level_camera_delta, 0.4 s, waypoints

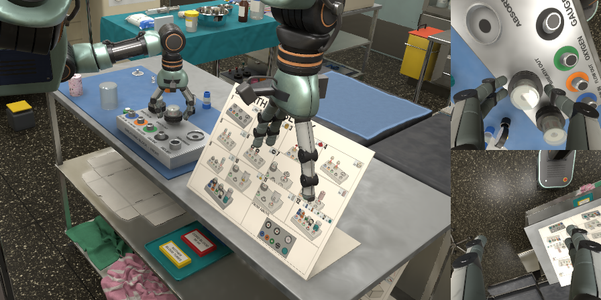R 110 372 604, 0 100 0, -34 0 94, 126, tips 0 -75 146, 12 74 147, -12 74 147. L -122 655 1311, 2 100 1, -100 2 -6, 60, tips 0 39 146, 12 -38 147, -12 -38 147. Base. Camera 736, 3 51 86, 100 -6 0

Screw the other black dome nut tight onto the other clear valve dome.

R500500500 L500500499499392500501t500501500i500499500m500500500 B500500500
